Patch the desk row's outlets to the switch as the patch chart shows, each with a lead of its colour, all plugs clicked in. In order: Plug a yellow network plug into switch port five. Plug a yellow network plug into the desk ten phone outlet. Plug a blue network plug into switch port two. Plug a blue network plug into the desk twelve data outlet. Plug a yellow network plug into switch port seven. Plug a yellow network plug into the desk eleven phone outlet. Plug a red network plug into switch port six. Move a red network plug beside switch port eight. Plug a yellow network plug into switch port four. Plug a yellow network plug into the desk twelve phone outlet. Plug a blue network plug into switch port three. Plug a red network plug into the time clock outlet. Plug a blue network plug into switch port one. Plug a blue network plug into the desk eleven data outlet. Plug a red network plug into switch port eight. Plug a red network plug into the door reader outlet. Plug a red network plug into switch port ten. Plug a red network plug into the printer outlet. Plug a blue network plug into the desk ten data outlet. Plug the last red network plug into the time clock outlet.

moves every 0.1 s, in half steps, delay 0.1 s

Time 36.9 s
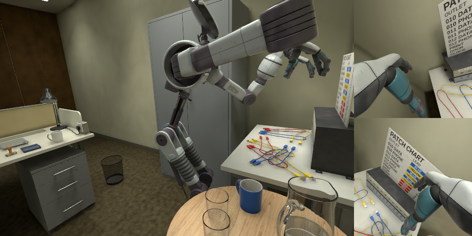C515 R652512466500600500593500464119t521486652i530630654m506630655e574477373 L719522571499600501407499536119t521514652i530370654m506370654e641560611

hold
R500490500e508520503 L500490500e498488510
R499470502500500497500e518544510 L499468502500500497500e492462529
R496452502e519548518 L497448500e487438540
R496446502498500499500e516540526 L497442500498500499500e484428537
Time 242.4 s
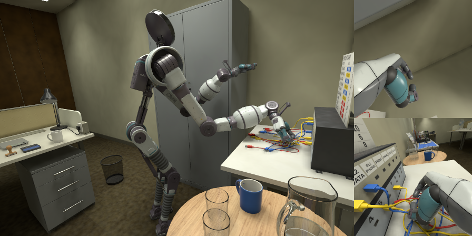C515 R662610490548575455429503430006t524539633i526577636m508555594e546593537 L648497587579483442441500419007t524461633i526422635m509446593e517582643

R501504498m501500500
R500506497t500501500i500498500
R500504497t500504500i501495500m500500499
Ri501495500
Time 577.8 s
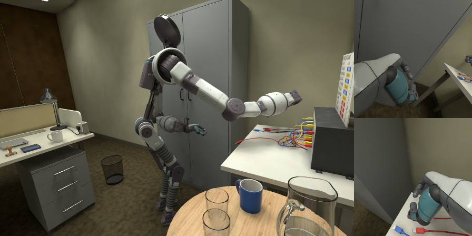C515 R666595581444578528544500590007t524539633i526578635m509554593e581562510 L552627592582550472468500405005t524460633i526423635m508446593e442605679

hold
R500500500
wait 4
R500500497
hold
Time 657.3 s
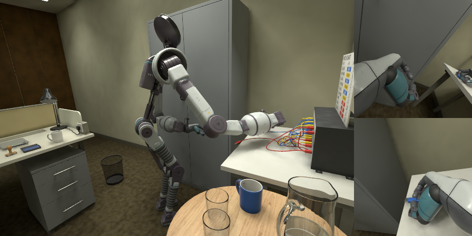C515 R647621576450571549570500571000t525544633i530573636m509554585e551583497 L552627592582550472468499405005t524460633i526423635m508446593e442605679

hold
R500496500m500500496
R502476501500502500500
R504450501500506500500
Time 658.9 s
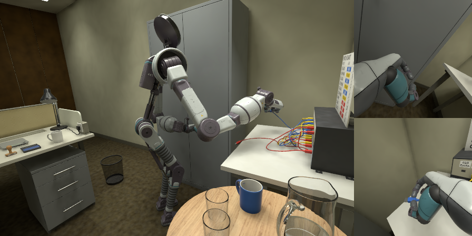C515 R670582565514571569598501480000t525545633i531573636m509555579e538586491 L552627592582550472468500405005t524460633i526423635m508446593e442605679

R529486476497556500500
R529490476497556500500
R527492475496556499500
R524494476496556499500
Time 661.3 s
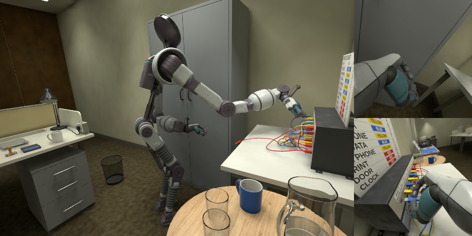C515 R700586521548573451430499429000t525545633i531573636m509556579e583568557 L552627592582550472468500405005t524460633i526423635m508446593e442605679

hold
hold
R505502496505504503500
R509502494509506509500
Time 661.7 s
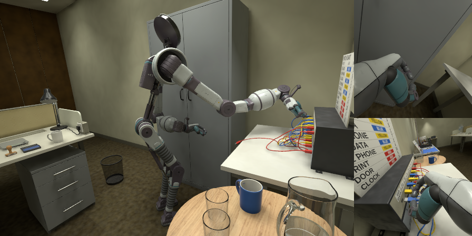C515 R700586521547574452429499429000t525545633i531573636m509556579e584566558 L551627592582550472468500405005t524460633i526423635m508446593e442605679

R508498496509506511500
R504498501509506511500
R502498501507504507500
hold
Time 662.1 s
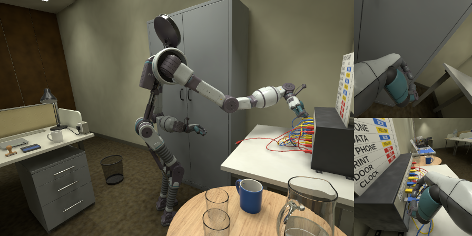C515 R701586521540580455426498432000t525545633i531573636m509556579e588560558 L552627592582550472468500405005t524460633i526423635m508446593e442605679

hold
R500498500
hold
hold
R500498500
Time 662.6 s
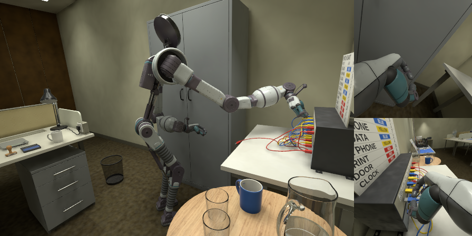C515 R701586521540580455426498432000t525545633i531573636m509556579e588560558 L552627592582550472468499405005t524460633i526423635m508446593e442605679

R503498500503500502500
R504498498
R506498495
R507500493
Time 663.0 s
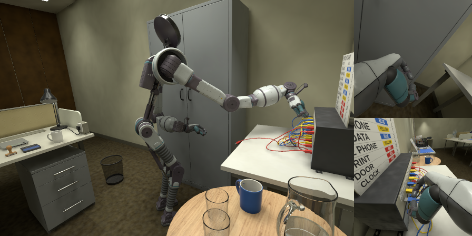C515 R702586521539581456426499432000t525545633i531573636m509556579e590558558 L552627592582550472468500405005t524460633i526423635m508446593e442605679

R510498492
R510500492
R509500494
hold
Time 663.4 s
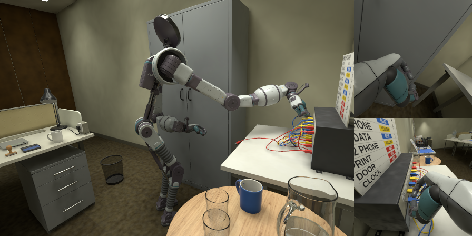C515 R702585520538581456426499433000t525545633i531573636m509556579e591557558 L551627592582550472468500405005t524460633i526423635m508446593e442605679

hold
R506502495501498498500
R507500493505498496500
R509500491509498494500
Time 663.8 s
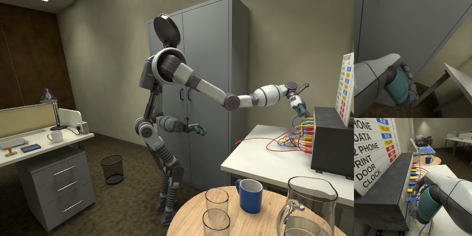C515 R703585520540581458426501432000t525545633i531573636m509556579e590557558 L551627592582550472468499405005t524460633i526423635m508446593e442605679

R511502491
hold
R510506492
hold
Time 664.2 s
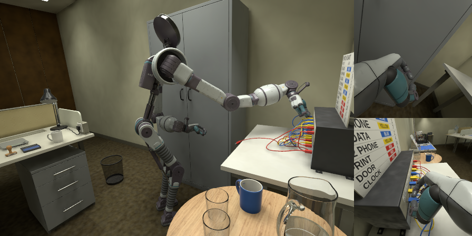C515 R703585520541582460427504432000t524545632i531573635m509556579e590558558 L551627592582550472468499405005t524460633i526423635m508446593e442605679

hold
R509506494500500500500
R509506494495502504500
R512506494491504509500
R513506492
R513504492498502503500
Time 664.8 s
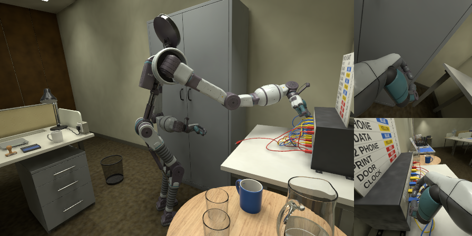C515 R703585520537581455425498434000t524546632i531574636m509556579e592554558 L551627592582550472468499405005t524460633i526423635m508446593e442605679

R511504491t503517491
hold
R511504491500498500500
hold
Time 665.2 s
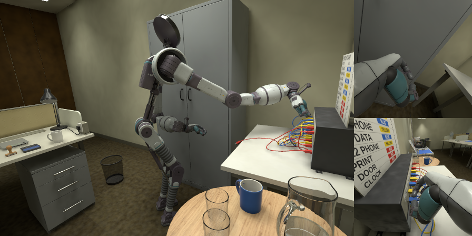C515 R704585520537581455424497434000t523546632i531574636m509556579e593553558 L551627592582550472468499405005t524460633i526423635m508446593e442605679

hold
hold
R510506492500500500500
R510506492503500500500
R511508491
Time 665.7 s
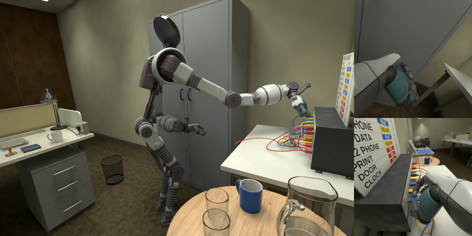C515 R704585519537581455424498435000t522546632i531574636m509556579e593553558 L551627592582550472468499405005t524460633i526423635m508446593e442605679

hold
R511508491
hold
hold
R506506495
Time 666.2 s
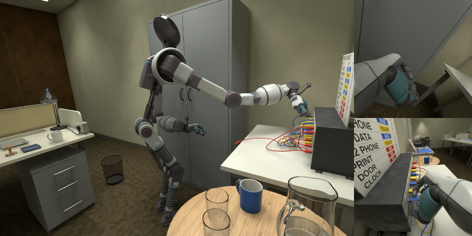C515 R704585519537581455424499435000t522546632i531574636m509556579e593553558 L551627592582550472468499405005t524460633i526423635m508446593e442605679

R500506500
R500504500
hold
R501504498
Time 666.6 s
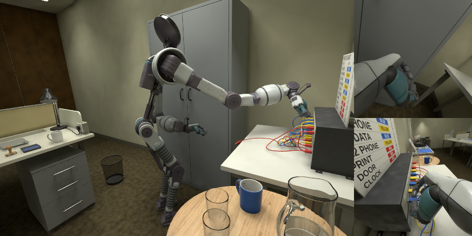C515 R704585519538581455424499434000t523546632i531574636m509556579e592554558 L552627592582550472468500405005t524460633i526423635m508446593e442605679

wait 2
Rt502509496i499489495
Rt499500500i500499500
Rt500499500i500501500
hold
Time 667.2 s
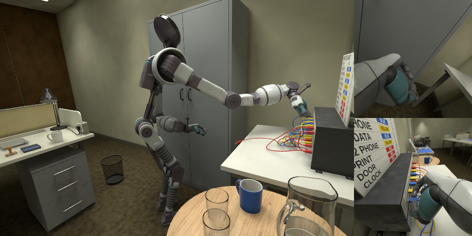C515 R704585520537581455425499434001t522544632i531575636m509556579e592554558 L551627592582550472468499405005t524460633i526423635m508446593e442605679

Rt500499500i500501500
R501502498t500499500i500501500
Rt500498500
Rt501499500
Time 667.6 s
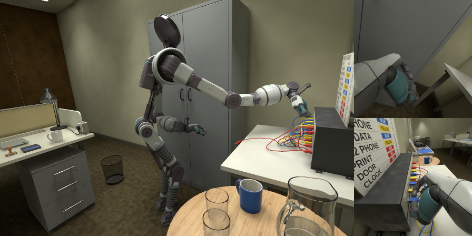C515 R704585520537581455425499434003t522542632i531576636m509556579e593554558 L552627592582550472468500405005t524460633i526423635m508446593e442605679

Ri501501500
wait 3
R496500502498498499500
R494500505497498498500i499500500
R490500508495498497500
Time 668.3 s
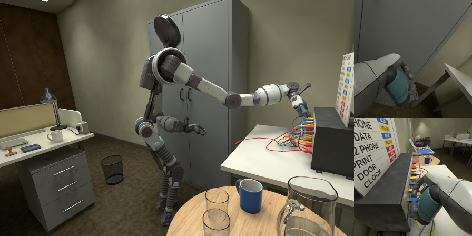C515 R703585520538581455425498434004t523542632i532577636m509556579e591556558 L552627592582550472468499405005t524460633i526423635m508446593e442605679

R486500510495496494500
R485502511495496494500t500499500i498499500m500499506
R486504512495496497500t501499501i497499500m500500507
R493502507497498498500m500500507
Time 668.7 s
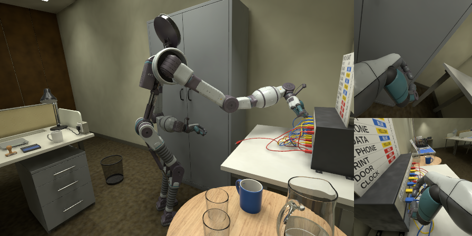C515 R701585522542578453427499432003t523542632i530576636m509555582e587563559 L552627592582550472468499405005t524460633i526423635m508446593e442605679

Rt501499501i498500500m500500507
Rm500499506
R500502500i499500500m500499505
hold
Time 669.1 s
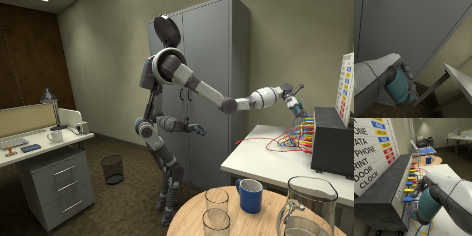C515 R700586522543577453427499431004t524541633i527576636m509555591e586563559 L552627592582550472468500405005t524460633i526423635m508446593e442605679

hold
R498500499498498499500
R497500498495496497500t500502500i500498500
R497500498494496498500t500505500i500495500
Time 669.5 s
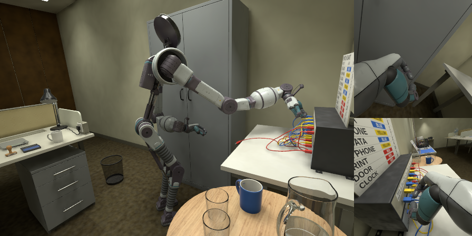C515 R700586522544576453428498431004t524541634i527576636m509554592e585565558 L552627592582550472468499405005t524460633i526423635m508446593e442605679

R498500499496496499500i500495500
R498498499497498498500t500504500i500495500
R500502500t500503500i501495500
R505500496t501505496i502493496m500500499
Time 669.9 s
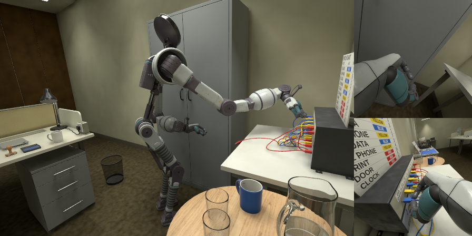C515 R699586522546574451429497429000t524545634i527571636m509554592e584566558 L552627592582550472468499405005t524460633i526423635m508446593e442605679

R510500492t502513492i503487491m500500496
R512502489t503519488i504481487
R512502489m500500496
R515502489m500500496
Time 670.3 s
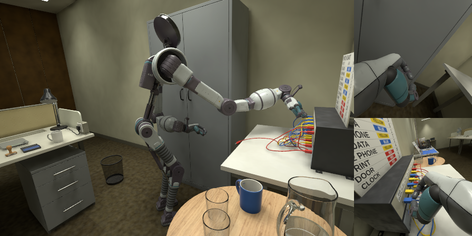C515 R700586521546574451429497429000t522545633i527572636m509554589e585565557 L551627592582550472468499405005t524460633i526423635m508446593e442605679

R516502487t505519490m500500496
R515502489m500500496
R513502492
Rm500500496
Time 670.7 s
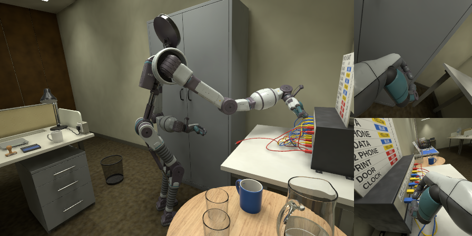C515 R701586520546574451429497430000t522545633i527572636m509555584e586564557 L551627592582550472468499405005t524460633i526423635m508446593e442605679

R512502489
hold
Rm500501498
R511502491
R503502495
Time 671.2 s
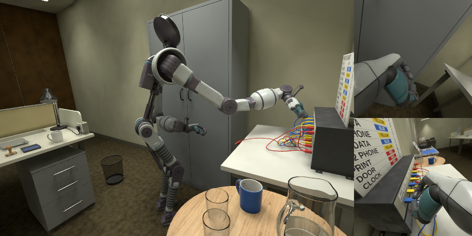C515 R701586520546574451429497430000t522545633i527572636m509555579e586564557 L551627592582550472468499405005t524460633i526423635m508446593e442605679

R496502499t503515492i503484491
R494502501t501505498i501495498
R494500501t499500500i500501500
Rt500499500
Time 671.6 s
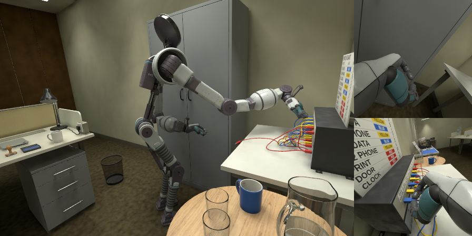C515 R701586520546574451429497429000t523545633i527571636m509556579e585565557 L552627592582550472468500405005t524460633i526423635m508446593e442605679

Ri500502500
Rt500498499i500502500
Rt500496500i499504500m500499504
Rt501497500m500500507
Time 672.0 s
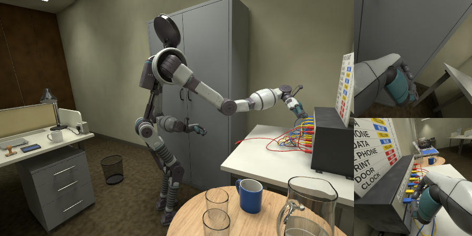C515 R700586520546574451429497429001t522543633i527573636m509556579e584566557 L552627592582550472468500405005t524460633i526423635m508446593e442605679

Ri500502499m500500507
Rm500500508
R496496502t501500500m500499506
R488478506503498502500m500499505
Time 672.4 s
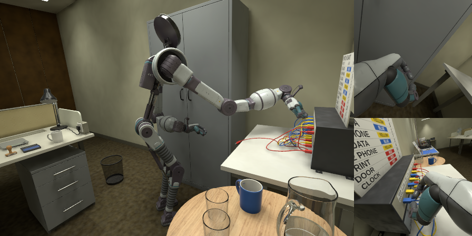C515 R700586520546574451429497429004t523541633i527576635m509555589e584566557 L552627592582550472468499405005t524460633i526423635m508446593e442605679

R476458510505494503500m500500503
R453450508505482503500
R429458504504470505500t500498500i500501500
R416472498502460504500t500495500i499505500e414590452
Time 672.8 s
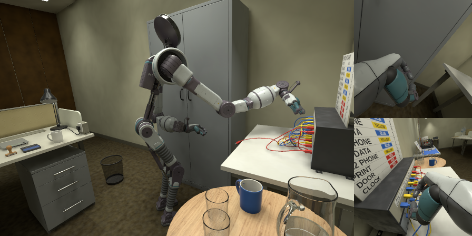C515 R693577523549577459437498423004t524541633i527576635m509554593e575576555 L552627592582550472468499405005t524460633i526423635m508446593e442605679

R415484492502454504500e404586438
R416496490501450506500e401578436
R420498488501450506500e402566434
R425504489501448506500e404554431
